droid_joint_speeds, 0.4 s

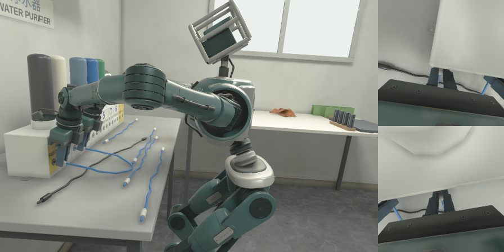R joints 101 -8 -103 61 -86 74 -109, 537 113 52, 26 6 -96, -1 -100 -6, 12. L joints 114 47 -120 94 -81 64 -139, 542 252 51, 24 -8 -97, -4 -100 7, 12. Torso joints 255. Base. Camera 164 981 363, -2 -97 -23, -100 0 7

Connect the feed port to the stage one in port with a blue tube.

[-0.01, -0.01, -0.01, -0.04, -0.03, -0.04, -0.02, 1.00, -0.02, -0.03, 0.00, -0.05, -0.01, -0.02, -0.01, 1.00, 0.000, 0.000, 0.000, 0.000]
